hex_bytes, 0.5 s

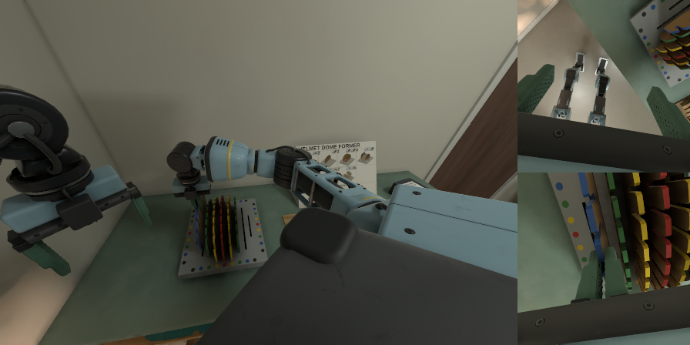R -217 451 444, -1 100 5, 99 0 16, 5. L -261 266 182, 0 100 0, 66 0 75, 110. Base. Head -49 34. Camera 625, 0 56 83, 100 0 0

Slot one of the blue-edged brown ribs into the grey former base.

7F67FF8E9800800800FEF800800800800800800000800800800800800
